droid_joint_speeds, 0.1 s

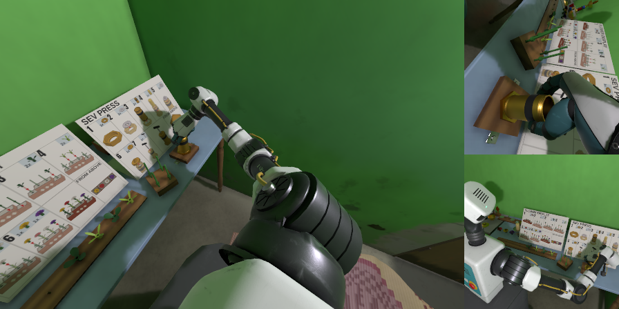R joints 35 42 74 79 -90 -103, 554 -411 100, 46 0 -89, 0 100 0, 47, tips 16 15 124, 23 77 125, 7 76 125, -10 43 56, -22 41 51. Torso joints 324. Base. Head -56 47. Camera 70 -54 644, 34 -57 -75, -83 -56 5

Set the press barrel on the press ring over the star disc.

[-0.60, 0.14, 0.81, -0.28, 0.87, 1.19, 0.67, 0.000, 0.000, 0.000, 0.000, 0.000, 0.000, 0.000, 0.000, 0.000, 0.000, 0.000, 0.000, 0.000, 0.000, 0.000, 0.000, 0.000, 0.000, 0.00, 0.00, 0.00]
